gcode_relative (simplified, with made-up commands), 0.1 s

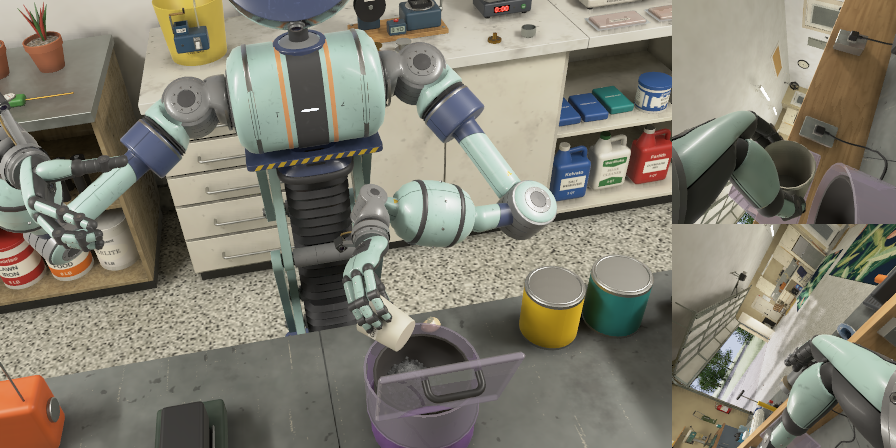R 536 -298 1442, 25 97 -3, 96 -25 -15, 96, tips 15 -12 123, 21 106 124, 4 106 125, -13 107 122. L 544 44 1127, 77 22 -60, -61 54 -58, 56, tips 16 -9 124, 21 -80 125, 4 -80 125, -13 -73 121. Camera 1256 -70 1925, -77 7 -64, 15 98 -8

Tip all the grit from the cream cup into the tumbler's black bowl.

T2 G91 G1 X-8.7 Y-9.0 Z0.0 A-2.7 B2.5 C1.2 S41.3
